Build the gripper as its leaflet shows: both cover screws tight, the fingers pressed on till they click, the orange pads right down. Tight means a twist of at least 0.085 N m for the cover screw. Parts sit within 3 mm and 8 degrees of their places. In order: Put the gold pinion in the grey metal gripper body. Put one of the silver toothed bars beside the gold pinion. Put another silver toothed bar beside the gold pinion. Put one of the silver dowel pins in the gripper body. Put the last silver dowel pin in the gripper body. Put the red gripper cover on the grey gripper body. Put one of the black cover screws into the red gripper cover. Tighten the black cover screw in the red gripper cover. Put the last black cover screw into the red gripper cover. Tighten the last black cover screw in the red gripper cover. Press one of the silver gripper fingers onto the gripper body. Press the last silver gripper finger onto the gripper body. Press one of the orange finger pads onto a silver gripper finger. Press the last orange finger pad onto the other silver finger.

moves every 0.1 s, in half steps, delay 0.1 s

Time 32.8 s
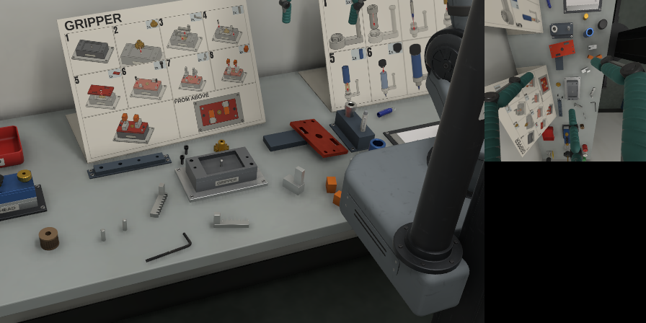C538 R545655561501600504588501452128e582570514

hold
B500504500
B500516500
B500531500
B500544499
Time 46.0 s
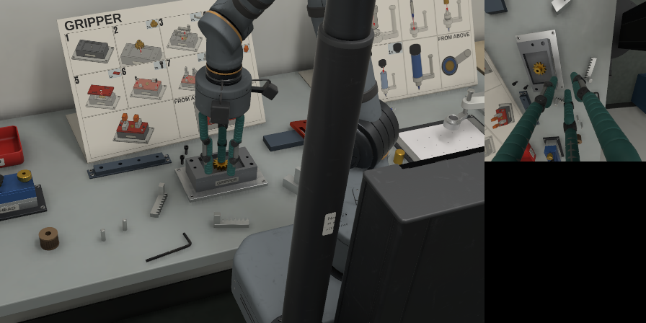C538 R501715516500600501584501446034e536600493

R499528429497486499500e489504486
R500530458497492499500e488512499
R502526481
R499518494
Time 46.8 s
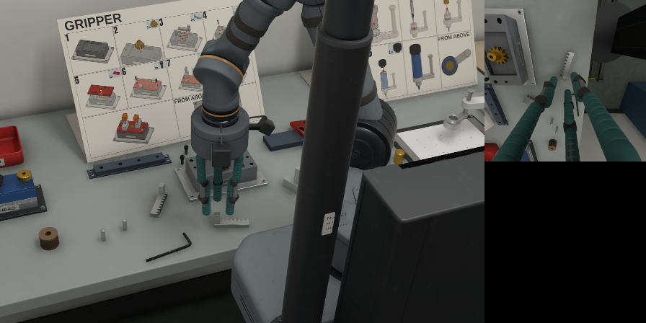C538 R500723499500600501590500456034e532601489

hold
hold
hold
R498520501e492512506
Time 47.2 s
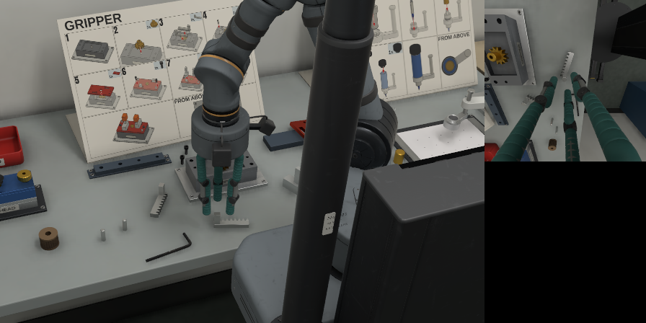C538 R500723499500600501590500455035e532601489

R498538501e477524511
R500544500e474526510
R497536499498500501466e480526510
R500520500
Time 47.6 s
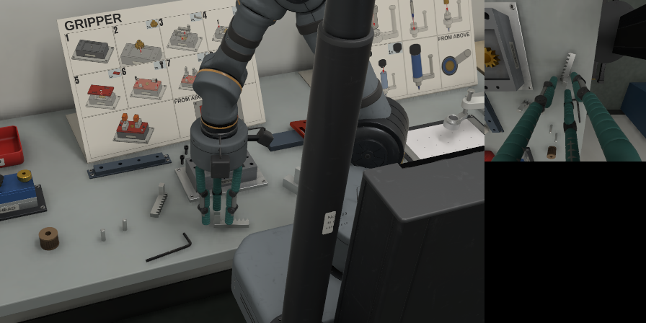C538 R500731499501600501590500455034e528605490

hold
R500500500
hold
hold
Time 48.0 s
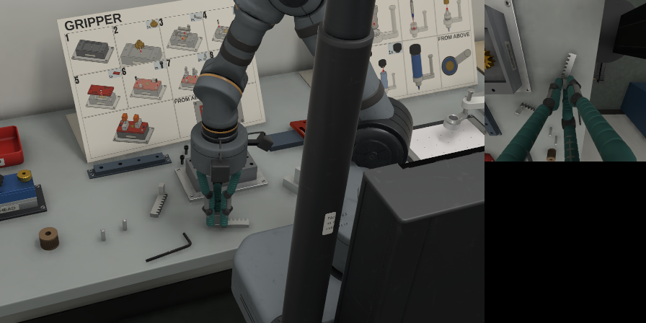C538 R500732499500600500589500455013e527607491

hold
hold
R500496500
R499474507500498500500
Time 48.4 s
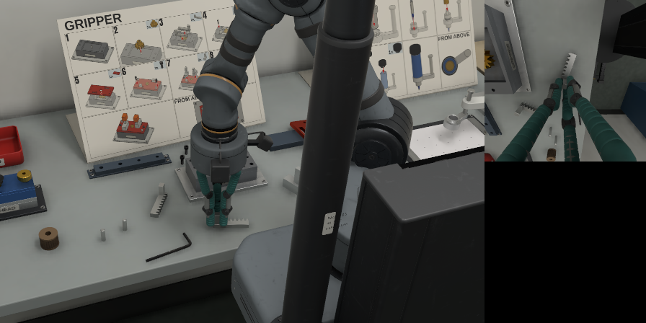C538 R500732499500600500589500455012e527607491

R498448519500494500500
R495434549500484500500
R489436583500474500500
R487456602500468500500
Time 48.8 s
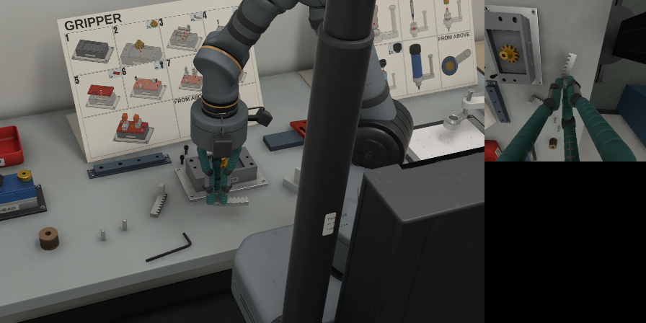C538 R499721507499600500593501463012e534603491

R488478604502468499500
R492500580502476499500
R494516552503484501500
R497520526
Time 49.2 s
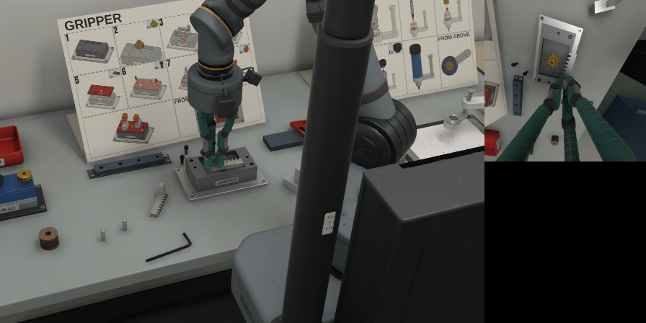C538 R497718525500600499598500482012e534605500

R498514510
R500506500502500499500
hold
hold
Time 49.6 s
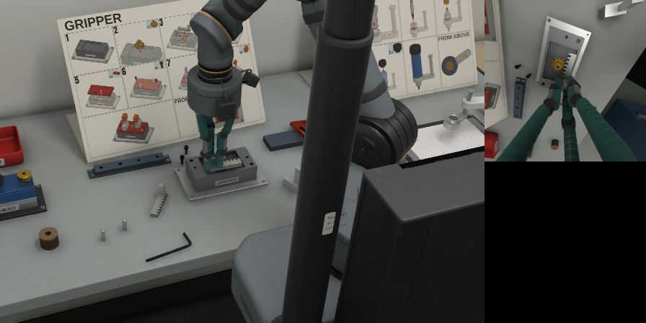C538 R497720527500600501599500484012e532607502

R500500500
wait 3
R500500500500498500500
R500502500
R500506500500498500500
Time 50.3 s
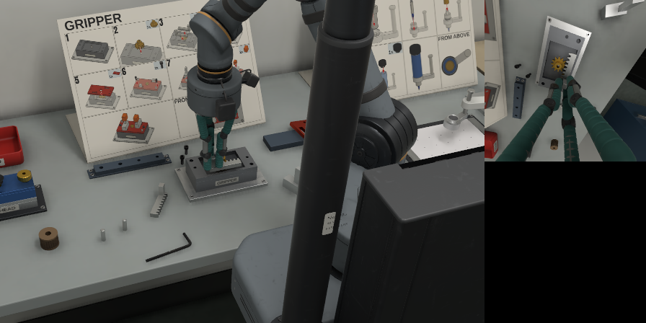C538 R497720527500600501599500485012e532607502

R500508500
R500510500
R503510501
R503510501
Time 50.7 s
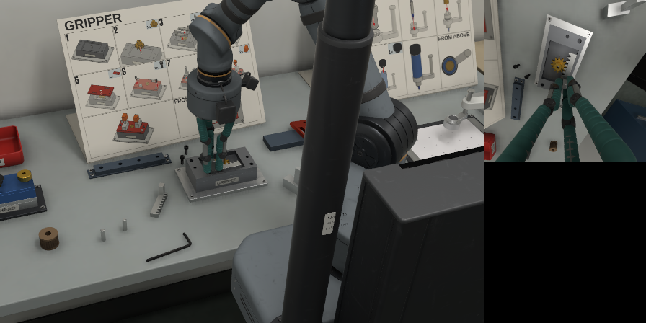C538 R497722527500600501599500486012e531607503

R502510499
R502508499
hold
hold
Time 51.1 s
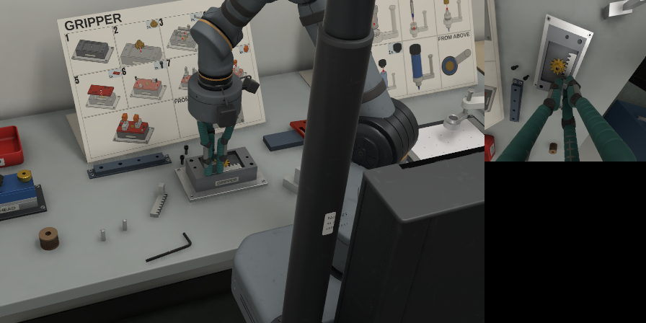C538 R497724527500600501599501486012e531608503

R500500500
hold
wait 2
R500500500500500500511
hold
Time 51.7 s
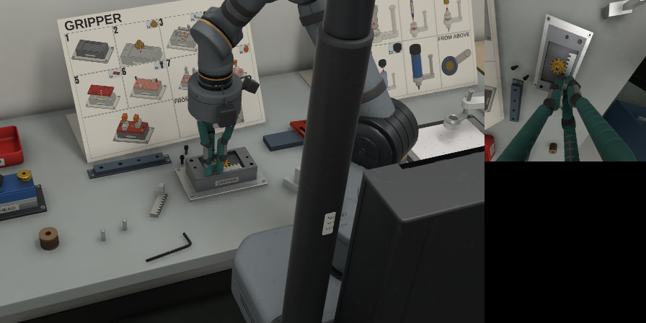C538 R497724527500600501599500486013e531608503

hold
hold
R500494500
R500478500
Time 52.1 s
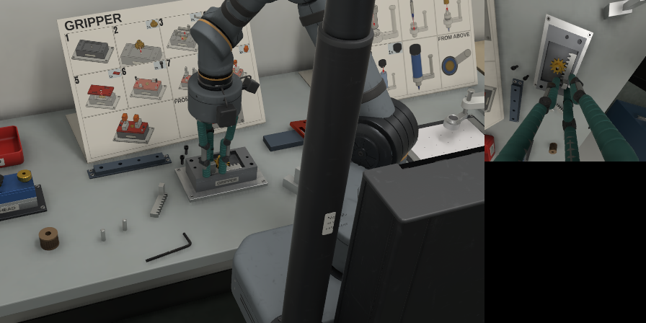C538 R497724527500600500599500486023e531608503

R496462500500500500511
R487450495
R463454489500502500500
R427480478499504498500
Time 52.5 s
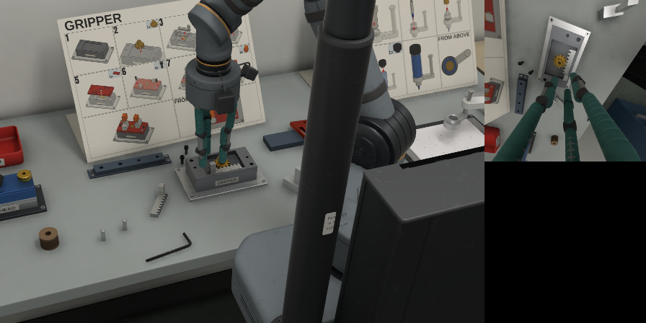C538 R495715527499600501599501486034e533605501

R405510473499506498500
R404530471499506498500
R424536477500506500500
R453536485
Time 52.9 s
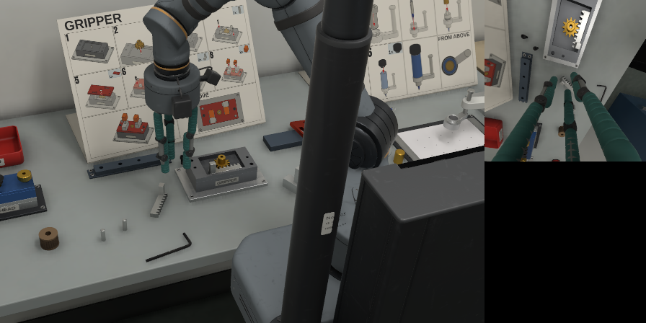C538 R476717521501600500598499482034e520608500

R477532493
R490522498501500502500
R497512499
hold
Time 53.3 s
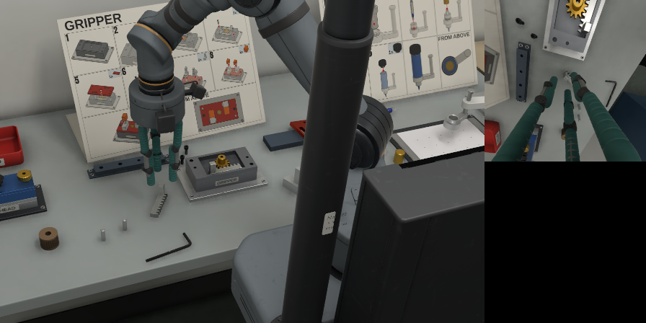C538 R471723520501600500598500480034e513613500

hold
hold
hold
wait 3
R502520499
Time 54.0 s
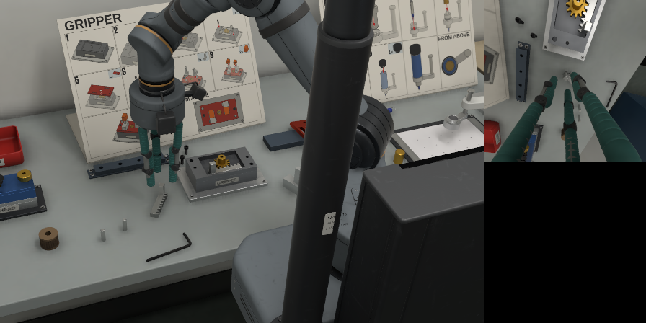C538 R472723520500600500598500480034e513613500

R502538499
R500542500500502500500
R498534501501502502466
R500520500
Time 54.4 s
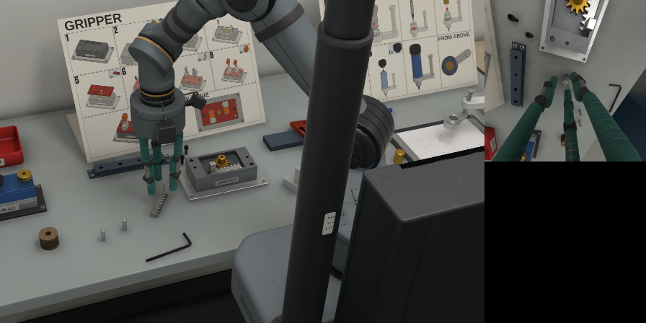C538 R472730520500600500598500480034e510616502

hold
hold
hold
hold
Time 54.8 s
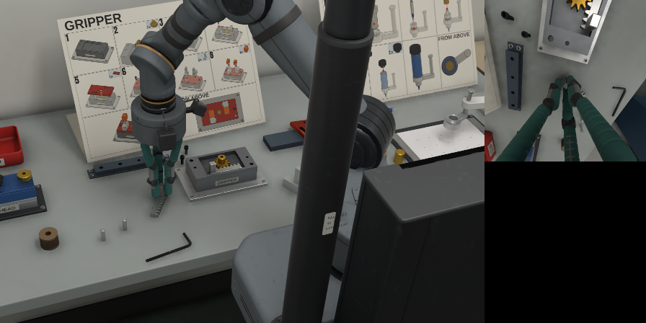C538 R472732520500600501598501480013e509617502

hold
hold
R500496500
R503476501500502500500
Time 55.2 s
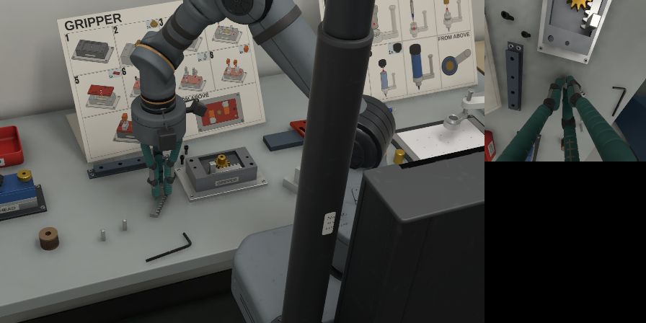C538 R472732520500600501598501480012e509617502

R507454505500506500500
R527432518499520498500
R547422533499538498500
R566432548500556500500
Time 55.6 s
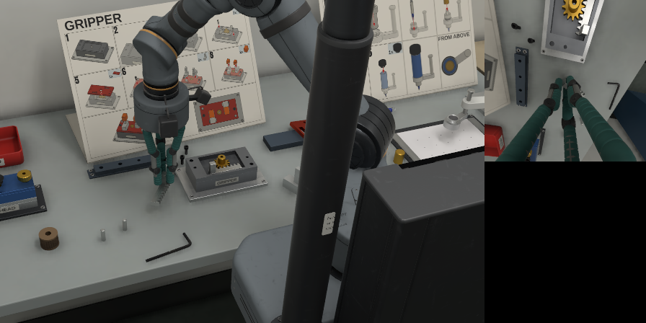C538 R474723522500600501596501473012e515612501

R579450557499566498500
R588470562499574498500
R589488564499576498500
R582508558499568498500
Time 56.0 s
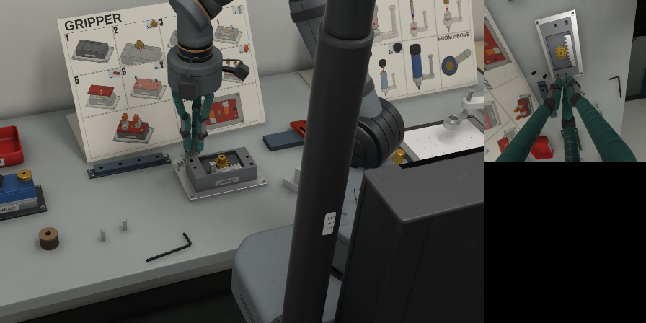C538 R490712533500600501573501432012e529606503

R568524549502558499500
R544534532502538499500
R523534515502518499500
R507526505502506499500
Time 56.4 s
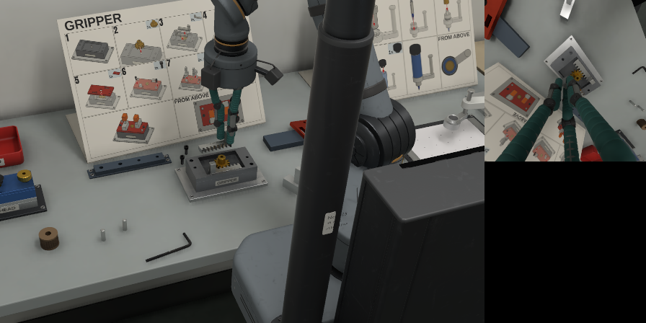C538 R505716543500600500539500408012e536607509

R501516502
R500508500
hold
hold
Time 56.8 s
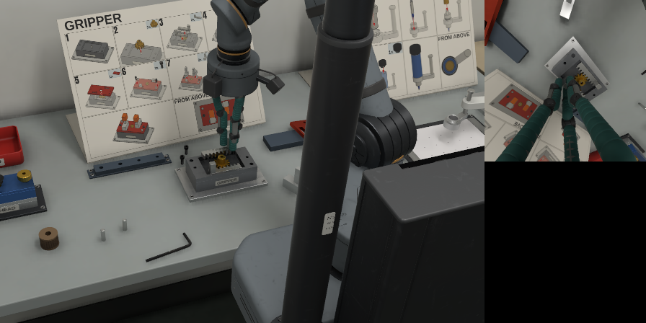C538 R506720544501600501536501407012e535608510

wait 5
R502502499
R501504497500498500500
R499508498
R498510501
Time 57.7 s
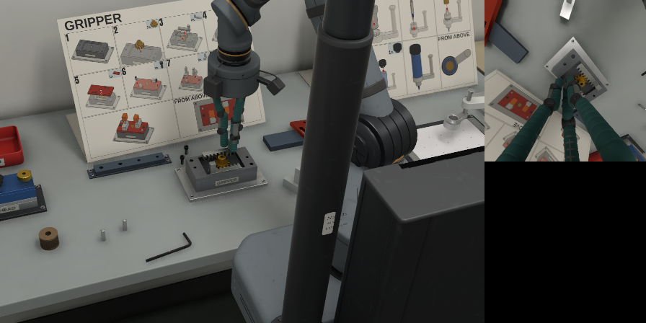C538 R506721544501600501537501407012e535608510

R498510501
R500510500
R500510500
R500508500
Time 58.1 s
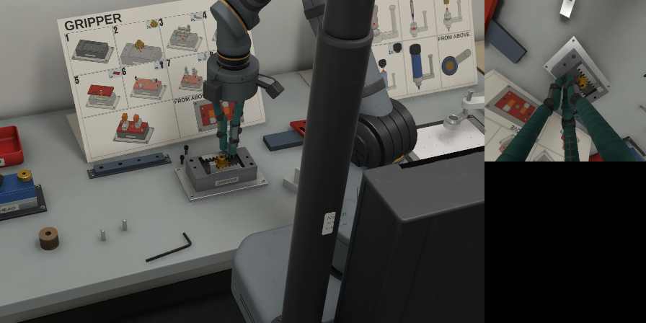C538 R506723544501600501537500407012e534609511

hold
hold
R500502500499500498511
hold
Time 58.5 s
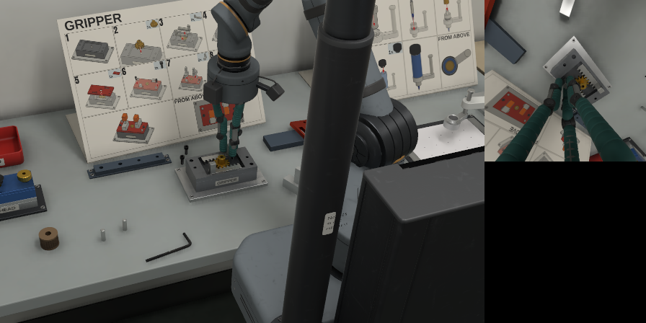C538 R506724544500600501537501407012e534610512

R500502500500500500500
hold
R500496500
R500480500
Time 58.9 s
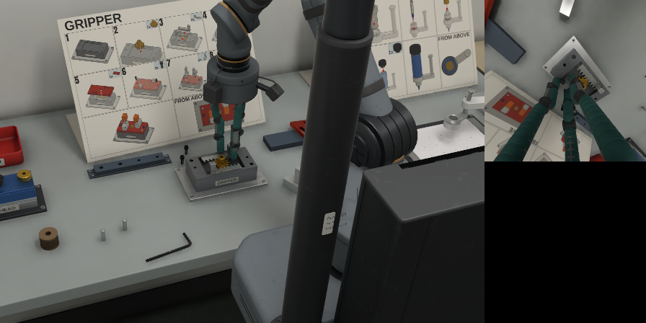C538 R506724544500600500537500407023e534610512

R496462497
R488448488
R474446475500500500505
R449464449
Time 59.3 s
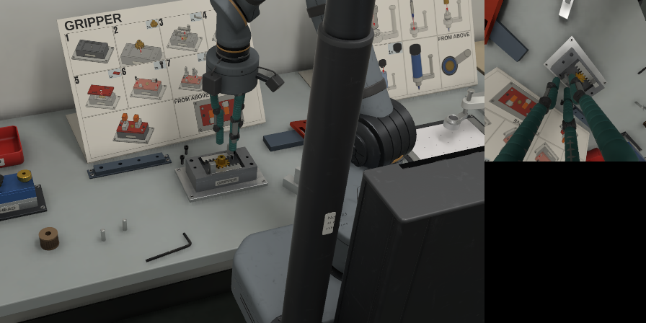C538 R505717543500600501537501407023e536607509

R426488425
R416502414
R414506415
R417510416
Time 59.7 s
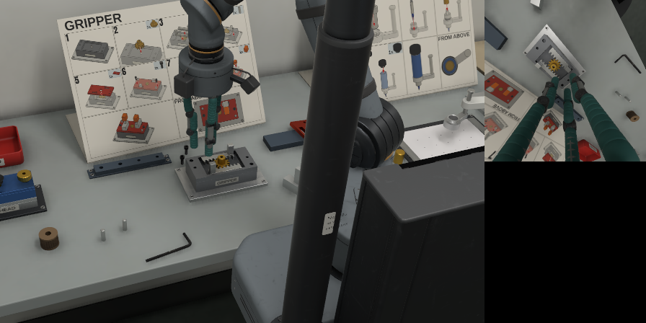C538 R491712529500600501537501407028e529604501

R417512416e442514472
R414516415498500501500
R417520416
R422526422
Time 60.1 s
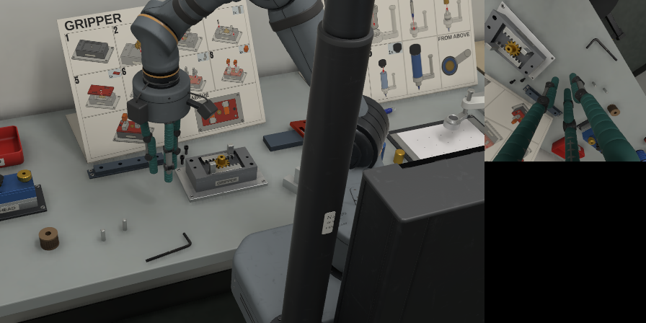C538 R472715511501600501537500407028e516607494

R432528433
R453530454
R474530473
R488522490
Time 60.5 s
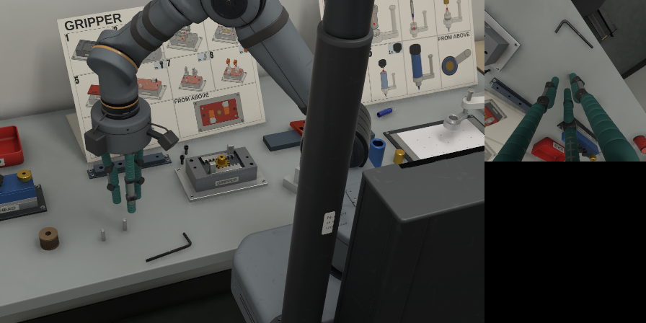C538 R458721496501600500537500407028e503611488

R497514499
hold
R500502500
R500500500
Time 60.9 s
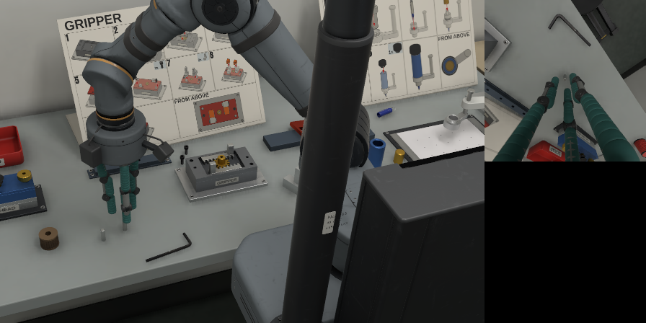C538 R457725495500600500537500407028e500613487

hold
hold
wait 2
R501518502
R499534503
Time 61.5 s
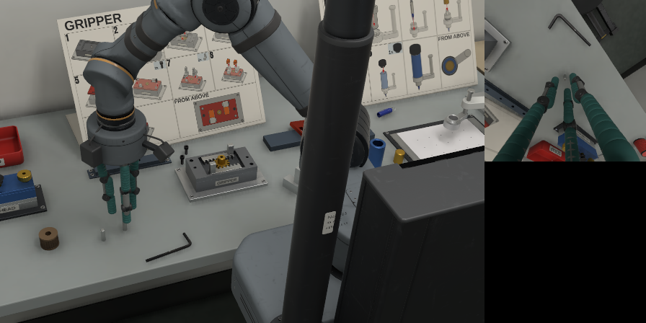C538 R457725495500600500537500407028e501613487

R499538503
R498530501501500502472
R500516500
R502506499500500500500
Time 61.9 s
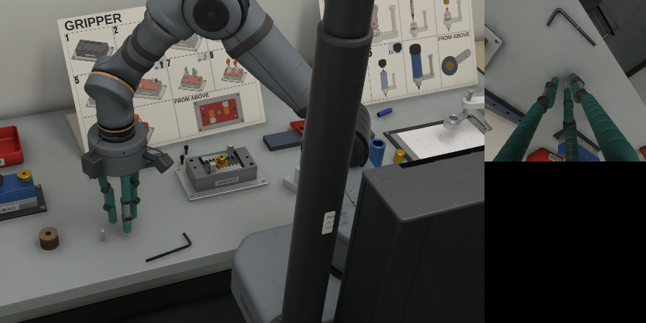C538 R456732495500600500537500407028e497616488

hold
hold
hold
hold
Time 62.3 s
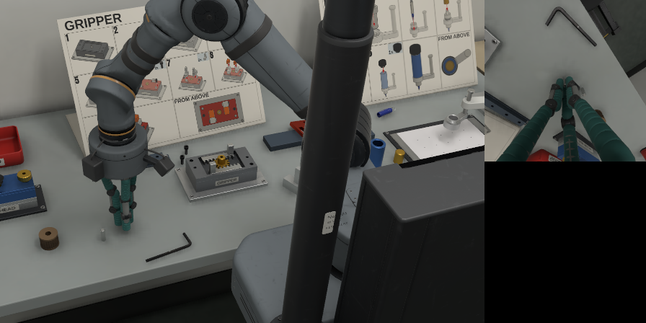C538 R457732495500600500537500407007e497617488

hold
R500494500
R506470504
R519444511
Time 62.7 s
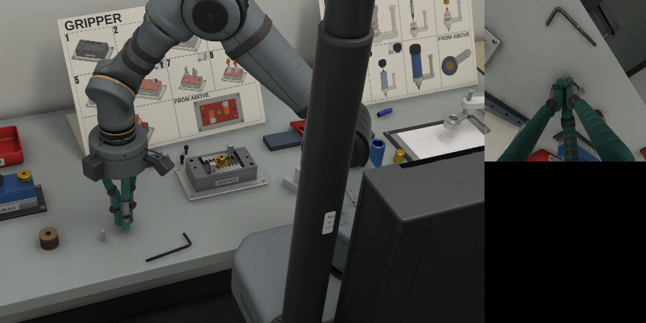C538 R457732495500600500537500407006e497616488

R549430532
R577430554
R597444567
R606460571
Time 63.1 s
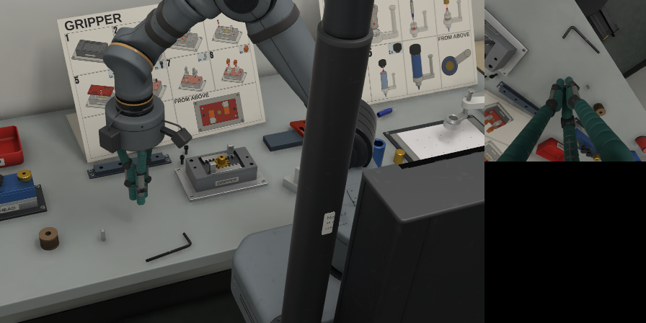C538 R466718502499600501537501407006e511608490

R608474572499500498500
R611482573
R612492575
R609500574
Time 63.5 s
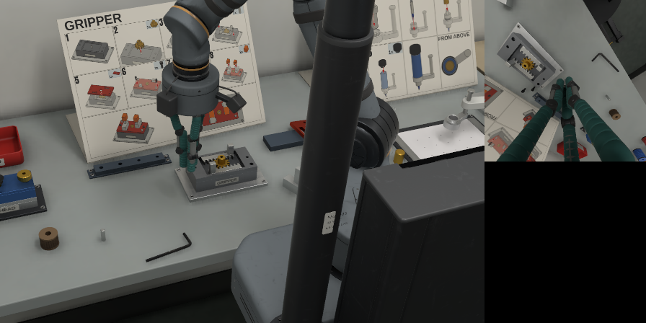C538 R489712517499600500537500407006e531602495

R603512570
R593524564
R568534545
R539536526
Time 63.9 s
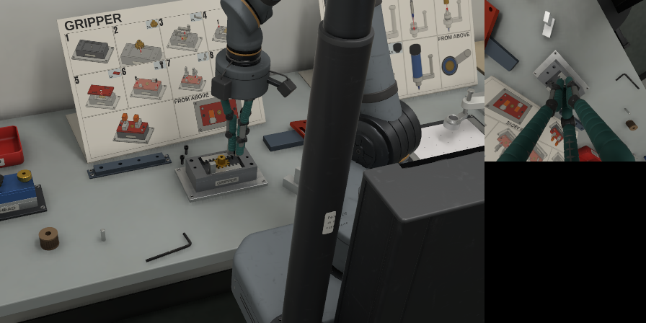C538 R512714532499600500537500407006e544602501

R514528511
R504518503
hold
hold
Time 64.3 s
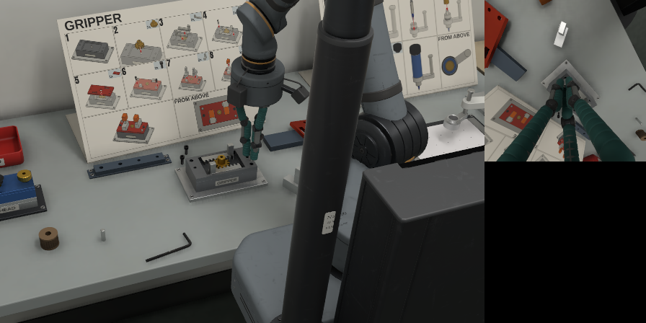C538 R517720536500600500537500407006e544604505

hold
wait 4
R499502498
R499504498
R501506497
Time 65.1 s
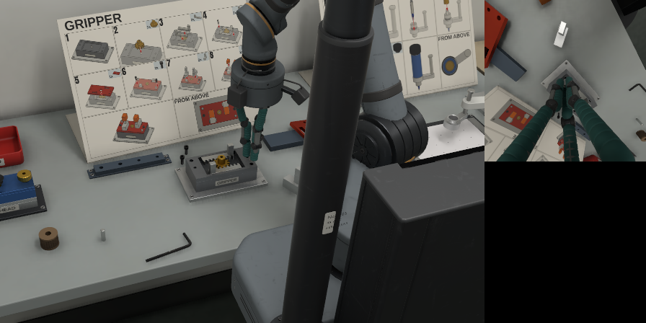C538 R517720536500600500537500407006e544604505

R501508497
R500510500
R500510500
R500512500
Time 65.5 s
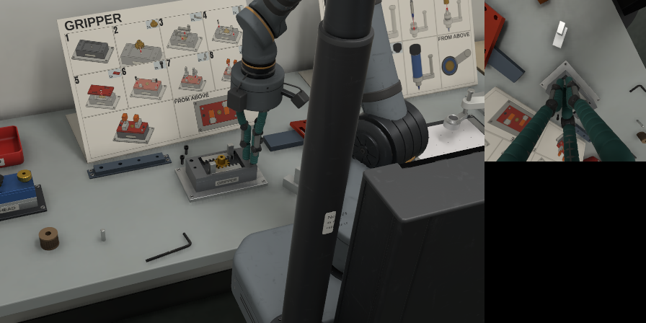C538 R517722535500600500537500407006e543605506

R500512500
R500508500
hold
hold
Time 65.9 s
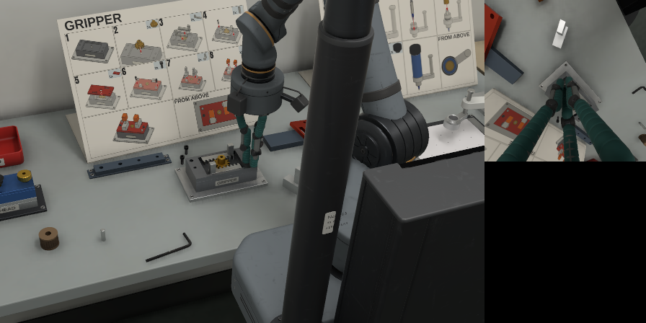C538 R517724535500600500537500407006e542606507

R500502500500500500511
hold
hold
hold
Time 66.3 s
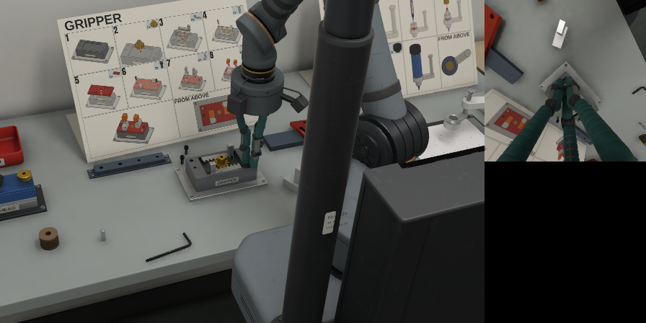C538 R517724535500600500537500407011e542606507

hold
hold
R500484500
R500460500
